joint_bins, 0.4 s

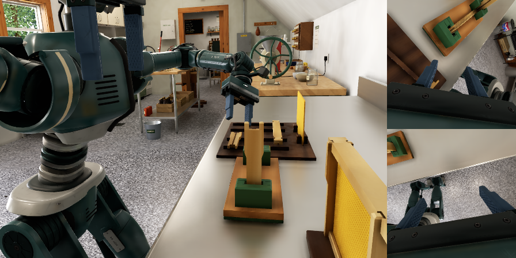R joints 163 72 -124 113 -56 116 -137, 298 -353 1206, -1 1 -100, -1 -100 -1, 110. L joints 98 71 -101 114 -52 58 -17, 403 182 1015, 0 -70 -71, -73 -48 48, 56. Torso joints 395. Base. Camera 478 -732 1224, -22 94 -25, 98 21 -4

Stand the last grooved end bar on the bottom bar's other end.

128 128 128 128 128 128 128 255 115 144 134 125 129 137 52 130 128 128 128 128
